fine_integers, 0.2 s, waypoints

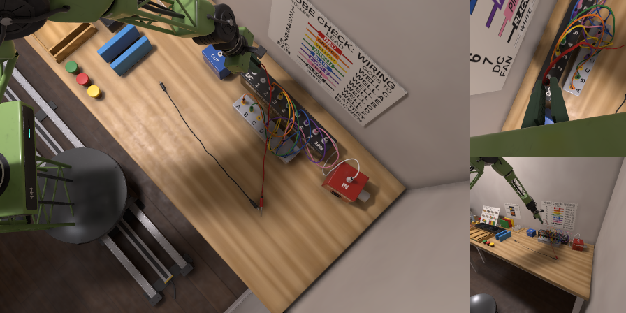R 926 198 197, 47 -15 -87, -30 -95 0, 11. Camera 826 -223 1188, -1 17 -99, 99 -14 -3
92619,19845,19724,29278,-4565,7800,1061

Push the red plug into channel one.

94041,20253,18556,29226,-4437,7999,99
